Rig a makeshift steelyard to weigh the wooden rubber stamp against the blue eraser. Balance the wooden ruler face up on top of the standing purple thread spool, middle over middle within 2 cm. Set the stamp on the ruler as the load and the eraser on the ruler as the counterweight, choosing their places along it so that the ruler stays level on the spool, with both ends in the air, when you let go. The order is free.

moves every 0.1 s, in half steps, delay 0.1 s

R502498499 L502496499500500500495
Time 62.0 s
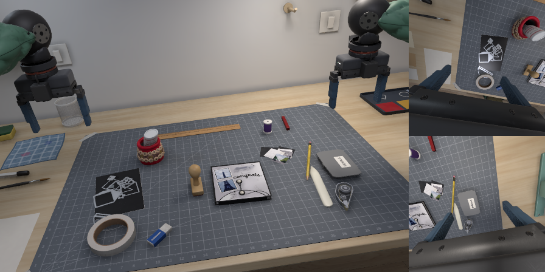C532 R590602437500600500599500511110e700564376 L409588410500600500599500511110e366550292

L515502511500508500500
L534510531500520500489
R502498499 L551518551500530500500
L559522560500534500494
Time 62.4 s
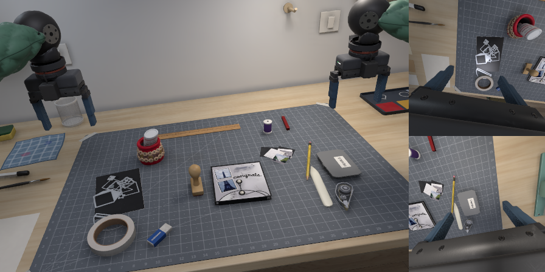C532 R590602437500600500599500511110e700564376 L414590415500600500600500501099e368550296

L562524563502536501500e535490584
L564524564502538501494e539490585
L561522561502538501500e541498586
L563524561500538500494e544502587
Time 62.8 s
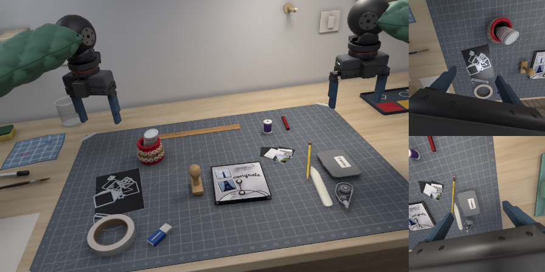C532 R590602437500600500599500511110e700564376 L427596430500600500596500473087e374548312

L562522563500536500500e549500586
R501498498 L562524563502536501494
L564524564502538501500
L564524564500538500494
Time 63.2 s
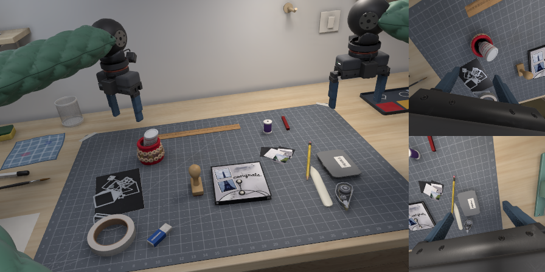C532 R590602437500600500599500511110e699564376 L440602444500600500585500447075e383547328

L564522564500538500500
L562522563502538501494e563512580
L560524563502538501500e566510577
L562526563502538501494e570518578
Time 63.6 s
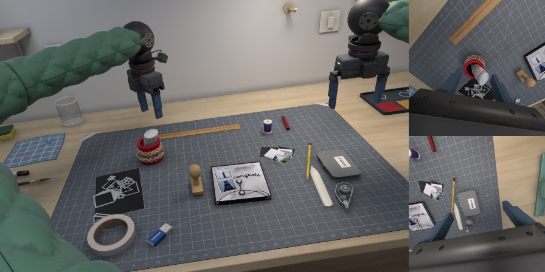C532 R590602437500600500599500511110e699564376 L454608459500600500566500425063e394549343

L561530561502538499500e569526574
L559534560503536499500e574526573
L555542559500538500500
L554546556502538501500
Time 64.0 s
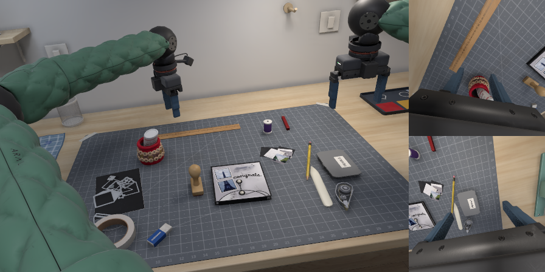C532 R590602437500600500599500511110e700564376 L467616472500600500542500409057e407552357

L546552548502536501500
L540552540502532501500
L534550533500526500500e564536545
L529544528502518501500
